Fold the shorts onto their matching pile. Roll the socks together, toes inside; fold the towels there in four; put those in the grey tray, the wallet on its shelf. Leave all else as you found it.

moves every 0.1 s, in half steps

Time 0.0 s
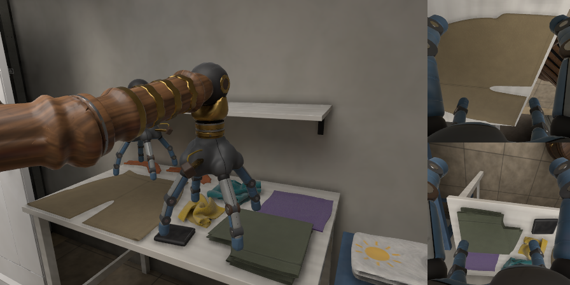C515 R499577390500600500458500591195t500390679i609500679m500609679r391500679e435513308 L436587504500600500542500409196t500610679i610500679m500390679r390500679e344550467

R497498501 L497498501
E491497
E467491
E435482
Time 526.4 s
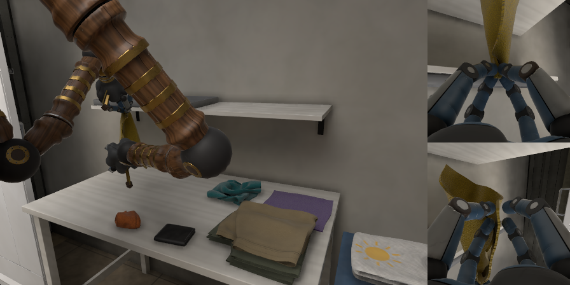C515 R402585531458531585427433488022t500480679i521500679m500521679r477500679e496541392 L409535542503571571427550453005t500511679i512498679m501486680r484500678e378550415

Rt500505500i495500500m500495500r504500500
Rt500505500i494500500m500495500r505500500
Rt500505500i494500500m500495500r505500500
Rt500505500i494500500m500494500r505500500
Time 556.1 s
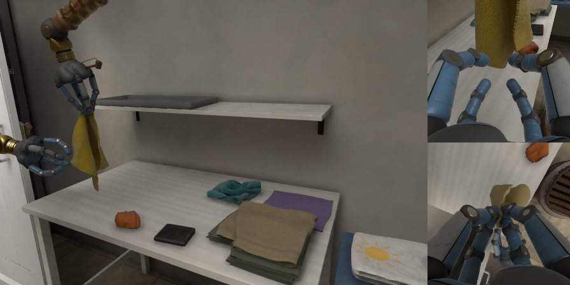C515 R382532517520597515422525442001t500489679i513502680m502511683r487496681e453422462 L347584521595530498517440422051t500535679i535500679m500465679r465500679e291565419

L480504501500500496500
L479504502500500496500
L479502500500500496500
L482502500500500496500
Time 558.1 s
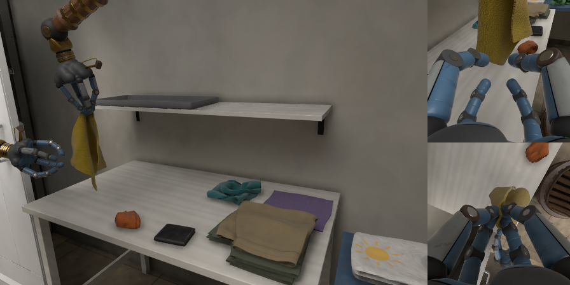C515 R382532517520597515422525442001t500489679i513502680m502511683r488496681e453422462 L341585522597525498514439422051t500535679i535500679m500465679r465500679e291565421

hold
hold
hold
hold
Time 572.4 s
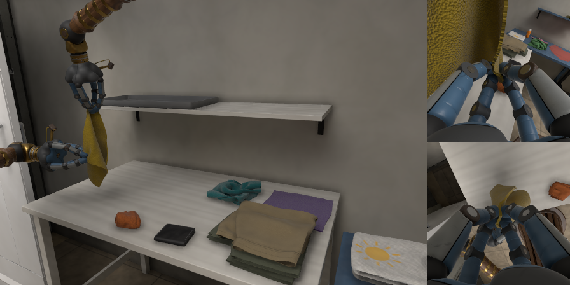C515 R381533532501597525494525403002t500489679i512503680m501511683r488495681e460427459 L373579514599507487500412452002t500512681i514498681m502491683r488502680e292565420

hold
hold
hold
hold
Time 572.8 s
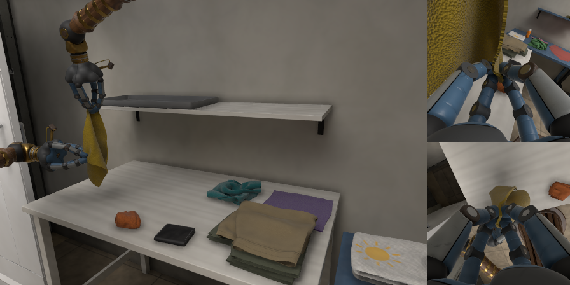C515 R381533532501597525494525403002t500489679i512503680m501511683r488495681e460427459 L373579514599507487500412452002t500512681i514498681m502491683r488502680e292565420

hold
hold
hold
hold
hold
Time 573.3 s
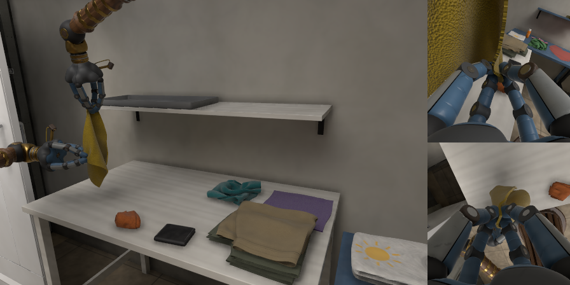C515 R381533532501597525494525403002t500489679i512503680m501511683r487495681e460427459 L373579514599507487500412452002t500512681i514498681m502491683r488502680e292565420

hold
hold
hold
hold
hold
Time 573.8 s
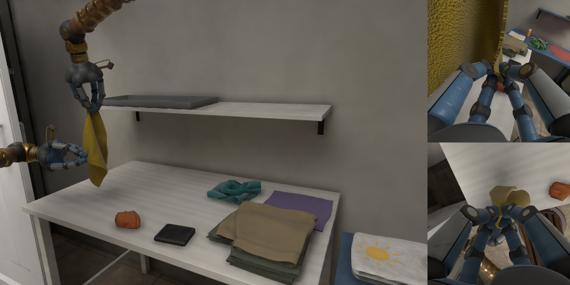C515 R381533532501597525494525403002t500489679i512503680m501511683r488495681e460427459 L373579514599507487500412452002t500512681i514498681m502491683r488502680e292565420

hold
hold
hold
hold
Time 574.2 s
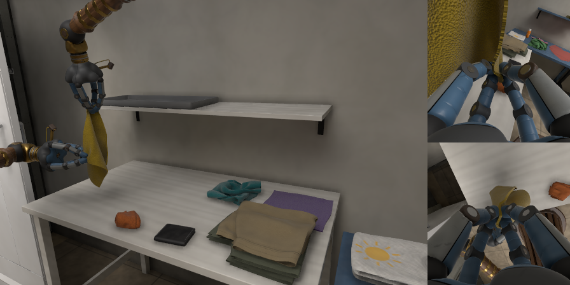C515 R381533532501597525494525403002t500489679i512503680m501511683r487495681e460427459 L373579514599507487500412452002t500512681i514498681m502491683r488502680e292565420

hold
hold
hold
hold
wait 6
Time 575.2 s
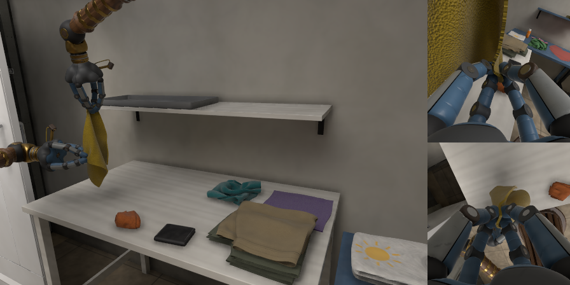C515 R381533532501597525494525403002t500489679i512503680m501511683r487495681e460427459 L373579514599507487500412452002t500512681i514498681m502491683r488502680e292565420

hold
hold
hold
hold
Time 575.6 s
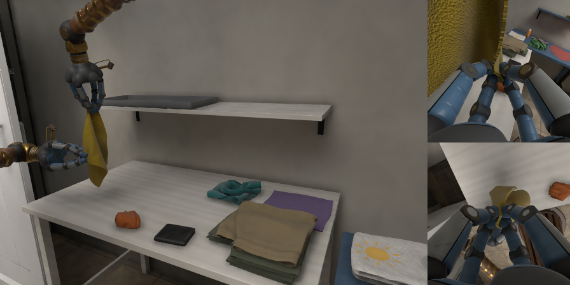C515 R381533532501597525494525403002t500489679i512503680m501511683r487495681e460427459 L373579514599507487500412452002t500512681i514498681m502491683r488502680e292565420

hold
hold
hold
hold
hold
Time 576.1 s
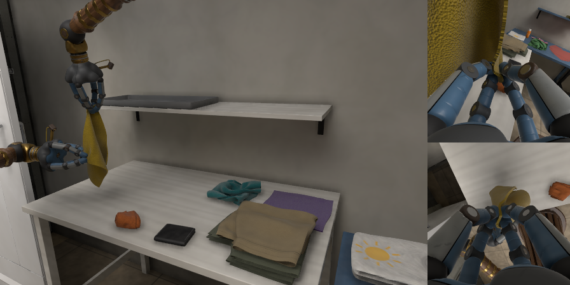C515 R381533532501597525494525403002t500489679i512503680m501511683r487495681e460427459 L373579514599507487500412452002t500512681i514498681m502491683r488502680e292565420

hold
hold
hold
hold
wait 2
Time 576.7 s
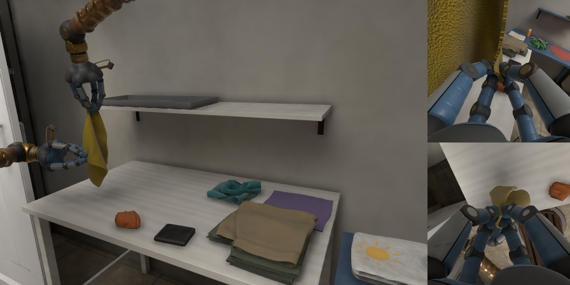C515 R381533532501597525494525403002t500489679i512503680m501511683r487495681e460427459 L373579514599507487500412452002t500512681i514498681m502491683r488502680e292565420

hold
hold
hold
hold
hold
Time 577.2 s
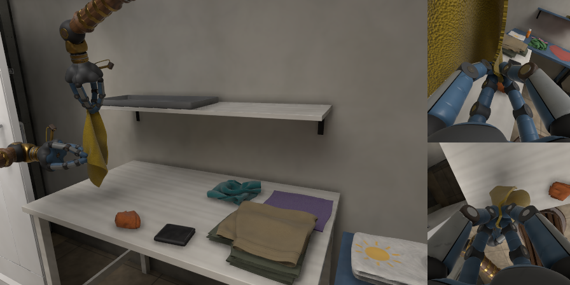C515 R381533532501597525494525403002t500489679i512503680m501511683r487495681e460427459 L373579514599507487500412452002t500512681i514498681m502491683r488502680e292565420

hold
hold
hold
hold
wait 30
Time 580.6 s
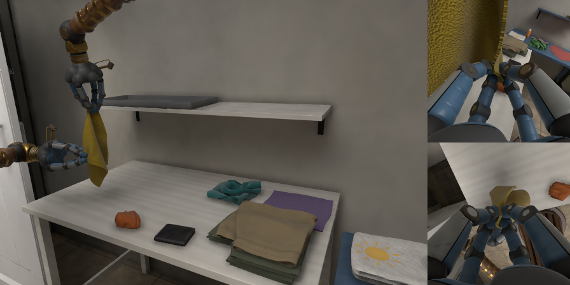C515 R381533532501597525494525403002t500489679i512503680m501511683r487495681e460427459 L373579514599507487500412452002t500512681i514498681m502491683r488502680e292565420

hold
hold
hold
hold
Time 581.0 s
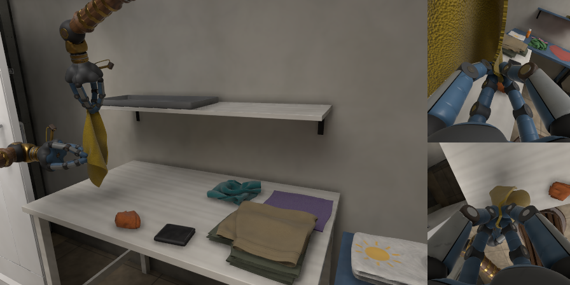C515 R381533532501597525494525403002t500489679i512503680m501511683r487495681e460427459 L373579514599507487500412452002t500512681i514498681m502491683r488502680e292565420

hold
hold
hold
R503498494500502500500 L496498500504500503500
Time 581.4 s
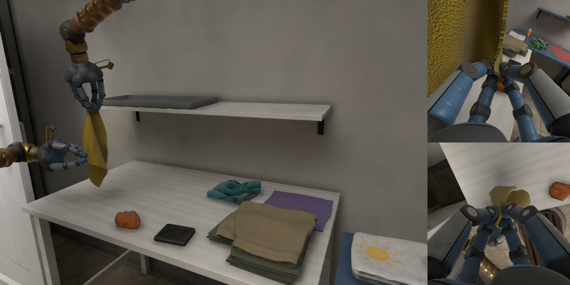C515 R381533532501597525494525403002t500489679i512503680m501511683r487495681e460427459 L373579514599507487500412452002t500512681i514498681m502491683r488502680e292565420

R507498492499504503500e503496496 L489496501507500505500
R508500489499508503500e506496494 L483494502511500508500
R509500486501512502500 L479494502515502510500
R510502485501512502500 L479494502517502511500
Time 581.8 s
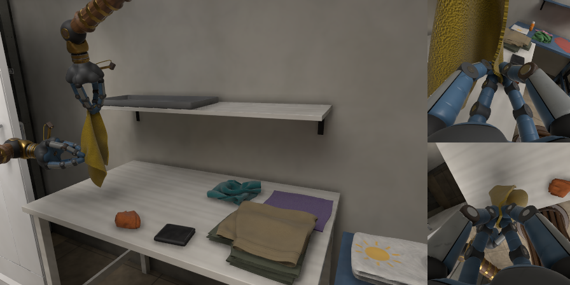C515 R382533531501597525489525404001t500489679i512503680m501511683r487495681e461426458 L370579515598513488504416447002t500512680i514498680m502491683r488502680e291565420

R511504487501510502500 L480492504517500511500
R510504485502510504500 L478492505515500510500
R510504485502512504500 L479492502515502510500
R509506486501512502500 L480492501517502511500
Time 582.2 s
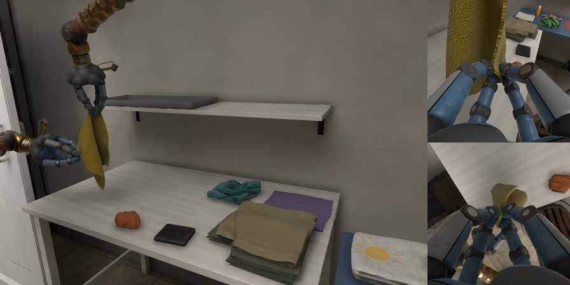C515 R384534528501597526480525405001t500490679i512503680m501511683r487495681e464426457 L365578516597523489511423437002t500512680i514498680m502491683r488503680e291565419

R509508486501512502500 L481494503517500511500
R509508486501512502500 L480494504516500512500
R509508486501512502500 L480492501516500512500
R509508486501512502500 L482492500516500512500
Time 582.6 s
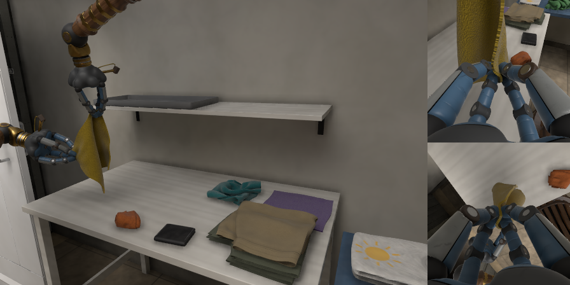C515 R386536526502597526471526408001t500490679i512503680m502511683r487495681e465427456 L360577518594532492517433428001t500512680i514498680m501491683r488503680e291565419

R509508486502510504500 L484492499517502511500
R507510487502510504500e507504496 L485492501516502509500
R507510487499512503500 L485494501515500510500
R504510486499512503500 L484492499516500512500
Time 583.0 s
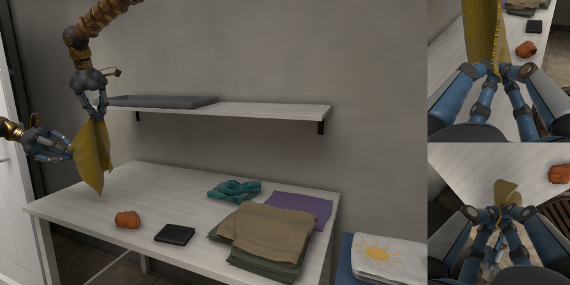C515 R388538524502596527463526411001t500490679i512503680m502511683r487495681e467428455 L357576518591541496522444420001t500512680i514498680m501491683r488503681e291564418

R504510486501512502500 L484492499517500511500
R505510488501512502500 L487492500517500511500t500481489
R505512488501512502500 L488492499516502512500
R504512486502512504500 L488492499516502512500
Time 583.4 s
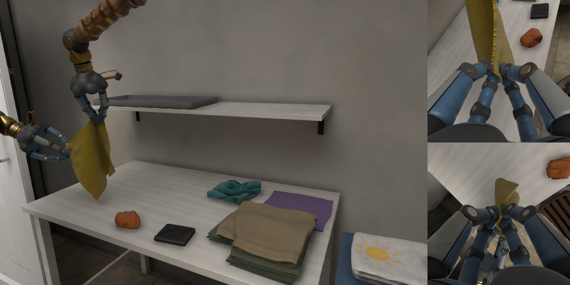C515 R389542521503596526453525415001t500490679i512503680m502511683r487495681e468430454 L353575519587550502526458413001t500512680i513498680m501491683r488503681e290564416

R505512488502512504500 L487492498516500512500
R505512488501510502500 L489492497511498512500
R504512486503510501500 L491490496506496515500
R502514487503512501500 L492490498503494519500
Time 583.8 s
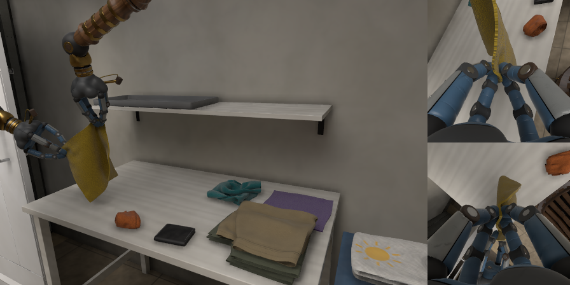C515 R390545519504596528446525420001t500490679i512503680m502511683r487496681e469433454 L350574519581558508531469410001t500512680i513497680m501491683r488503681e290564414

R502516487500512500500 L492492498503494519500
R503516489502510499500e496506505 L492492498503494519500
R503518489503510501500 L492490498503494519500
R502518487503510501500 L492488498503494519500
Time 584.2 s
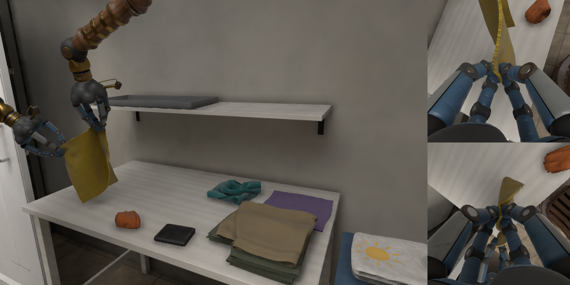C515 R391548518506596528440526424001t500490679i512503680m502511683r487496681e469435454 L348573519572568512539475411001t500512680i513497680m501491683r488503681e290564414

R503520489502512499500 L494490497503494519500
R501522488500512500500 L494490497503494519500
R499522489501510502500 L492490498503494519500
R501524488503510501500 L494490497503494519500
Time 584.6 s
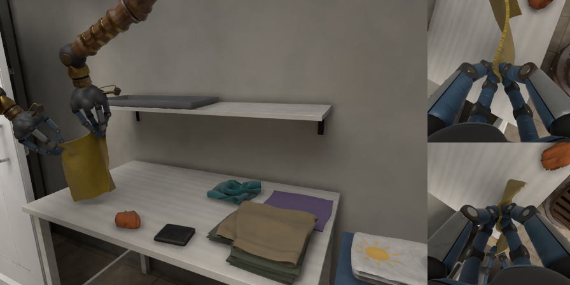C515 R391553516508596528434526430001t500490679i512503680m502511683r487496681e469439455 L346571519561577517546483413001t500511680i513497680m501491683r488503681e290565416

R501526488502510499500 L495490496503494519500
R501526488502510499500 L494490494501494520500
R501524488503512501500 L495490496500494518500
R499526489503512501500e495520507 L495490496503494519500
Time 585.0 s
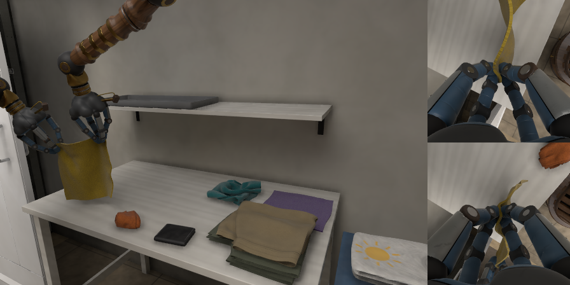C515 R392560514510595529427527437001t500490679i512503680m502511683r487496681e469445456 L344569519547585521552492415001t500511680i513497680m501491683r488503681e290565418

R499526489503510501500 L497490495503494519500e506500515
R499524489503510501500 L495492496502494517500
R499522489500508500500 L497494495501496515500
R499514494500506500500 L501492497501498511500
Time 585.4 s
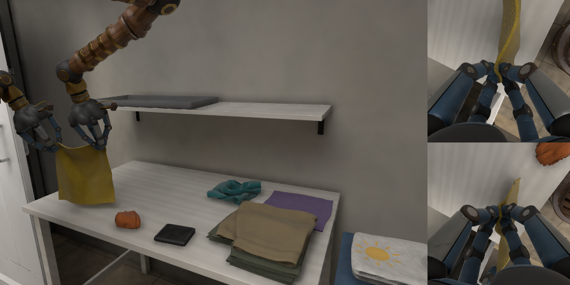C515 R392565512512595529423527443001t500490679i512503680m502511683r487496681e468449457 L343568519535590525556501417001t500511680i513497680m501491683r488503681e291565420

R500512496 L501494497501498506500
R500504496502502499500 L498496496502498504500
hold
hold
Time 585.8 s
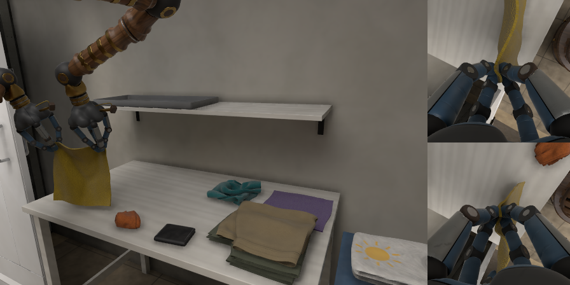C515 R392567512513595529422528444001t500490679i512503680m502511683r487496681e468451458 L343567519532591526557503418001t500511680i513497680m501491683r488503681e292565421

hold
hold
hold
L499500498
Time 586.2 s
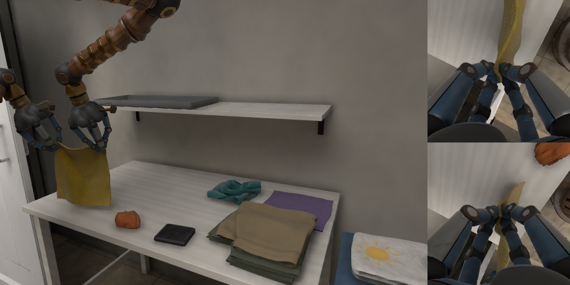C515 R392567512513595529422528444001t500490679i512503680m502511683r487496681e468451458 L343567519532591526557503418001t500511680i513497680m501491683r488503681e292565421

hold
hold
hold
R499500498
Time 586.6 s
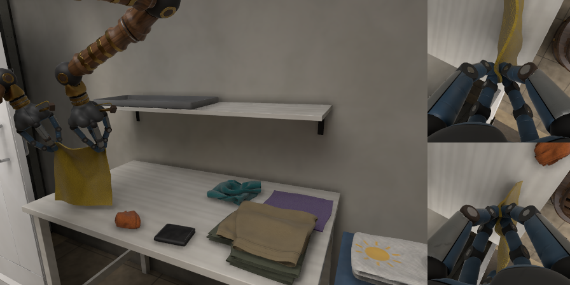C515 R392567511513595529422528444001t500490679i512503680m502511683r487496681e468451458 L343568519532591526557503418001t500511680i513497680m501491683r488503681e291565421

hold
hold
hold
hold
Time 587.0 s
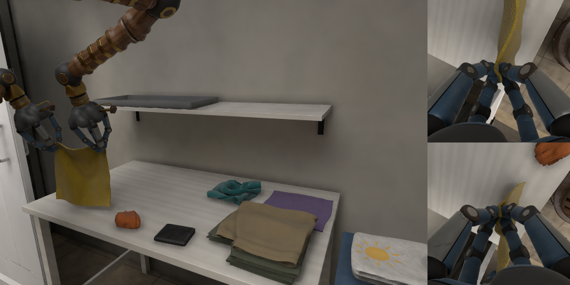C515 R392567512513595529422528444001t500490679i512503680m502511683r487496681e467451458 L343568519532591526557503418001t500511680i513497680m501491683r488503681e291565421

hold
hold
hold
hold
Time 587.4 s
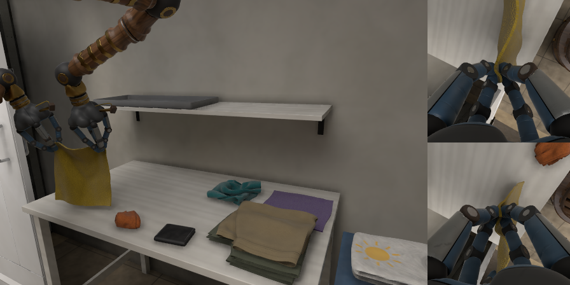C515 R392567512513595529422528444001t500490679i512503680m502511683r487496681e467451458 L343568519532591526557503418001t500511680i513497680m501491683r488503681e291565421

hold
hold
hold
hold
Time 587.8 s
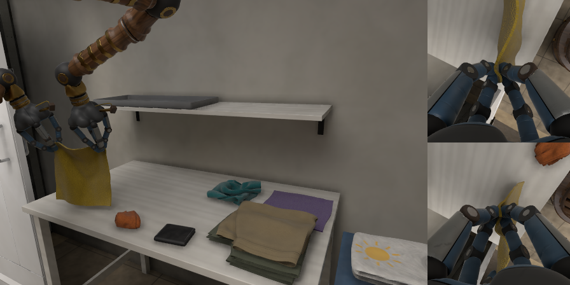C515 R392567512513595529422528444001t500490679i512503680m502511683r487496681e467451458 L343568519532591526557503418001t500511680i513497680m501491683r488503681e291565421

hold
hold
hold
hold
